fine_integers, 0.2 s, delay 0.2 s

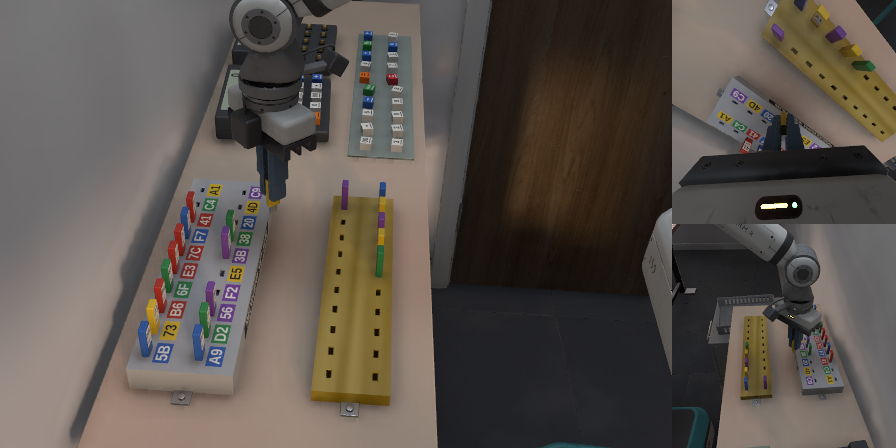R 652 -13 68, 0 0 -100, -72 69 0, 7. Camera 498 773 636, 8 -78 -62, -99 -12 3
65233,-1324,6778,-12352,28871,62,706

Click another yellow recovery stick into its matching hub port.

69812,-4989,5831,-21970,22404,52,20
